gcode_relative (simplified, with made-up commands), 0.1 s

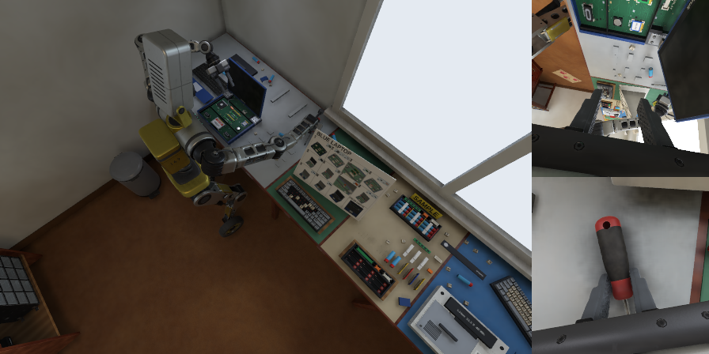R 684 -183 17, 43 19 -88, 41 -91 0, 27. L 368 187 259, 0 -71 -70, 100 0 0, 48. Base. Camera -53 -726 1268, 23 34 -91, 79 -61 -2

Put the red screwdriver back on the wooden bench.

T1 G91 G1 X0.0 Y0.0 Z0.0 A0.0 B0.2 C0.0 S43.6
T2 G91 G1 X0.0 Y1.8 Z-3.2 A1.2 B0.0 C-2.0 S39.3
